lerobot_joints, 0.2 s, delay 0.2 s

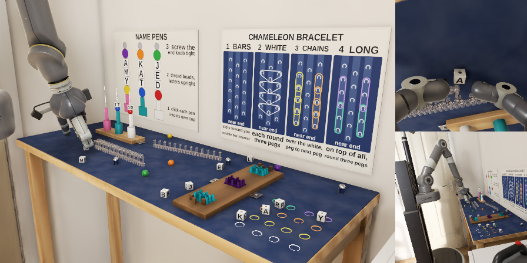R joints -32 32 -4 133 -93 10 50, 483 173 24, 32 -3 -95, 40 91 10, 24, tips 0 -25 158, 30 115 165, 0 22 160, -30 125 157. Torso joints 762. Base. Camera -156 -706 336, 78 57 -26, 59 -81 0
{"j1.pos": -31.8, "j2.pos": 32.1, "j3.pos": -3.5, "j4.pos": 132.6, "j5.pos": -93.1, "j6.pos": 10.0, "j7.pos": 50.3, "grip.pos": 16, "thumb_x.pos": 0.0, "thumb_y.pos": -25.2, "thumb_z.pos": 157.8, "index_x.pos": 30.3, "index_y.pos": 115.4, "index_z.pos": 164.9, "middle_x.pos": 0.0, "middle_y.pos": 22.2, "middle_z.pos": 160.2, "ring_x.pos": -30.3, "ring_y.pos": 124.9, "ring_z.pos": 156.7, "t1.pos": 762.1, "forward.pos": 0.0, "left.pos": 0.0, "turn_left.pos": 0.0}

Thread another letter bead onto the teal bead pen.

{"j1.pos": -36.2, "j2.pos": 33.0, "j3.pos": -3.4, "j4.pos": 135.2, "j5.pos": -117.7, "j6.pos": 20.7, "j7.pos": 73.5, "grip.pos": 16, "thumb_x.pos": 0.0, "thumb_y.pos": -25.0, "thumb_z.pos": 157.8, "index_x.pos": 30.3, "index_y.pos": 122.1, "index_z.pos": 159.6, "middle_x.pos": 0.0, "middle_y.pos": 22.4, "middle_z.pos": 160.2, "ring_x.pos": -30.3, "ring_y.pos": 124.9, "ring_z.pos": 157.3, "t1.pos": 762.0, "forward.pos": 0.0, "left.pos": 0.0, "turn_left.pos": 0.0}
